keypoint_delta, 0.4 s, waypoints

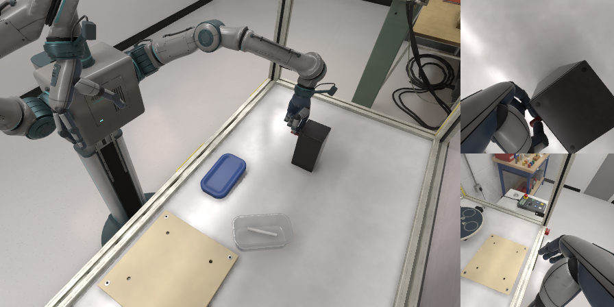R -259 408 441, 47 88 3, -57 33 -75, 93, tips 15 -10 122, 21 103 119, 4 105 123, -13 105 119, -28 101 98. L 223 679 691, -41 57 -71, -31 -82 -49, 0, tips 17 -36 104, 19 -59 104, 7 -32 73, -8 -29 65, -17 -31 57. Camera 1715, 1 75 66, 100 -2 0

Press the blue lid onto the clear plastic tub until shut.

R500500500 L500500500497492495503508505t500509500i498489501m499498510r500500507l500500507
